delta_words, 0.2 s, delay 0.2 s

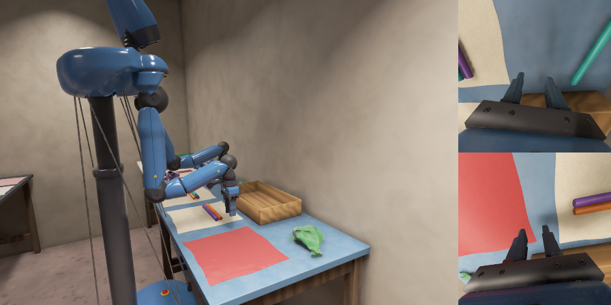R -12 456 1086, 0 100 0, -40 0 92, 32. L -48 463 1578, -1 100 -1, 98 1 18, 44. Base. Camera 541, -1 17 99, 100 4 0

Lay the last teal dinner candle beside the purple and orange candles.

R right 0 L right 54 down 10 away 59 cw 4 close 1 B500500500
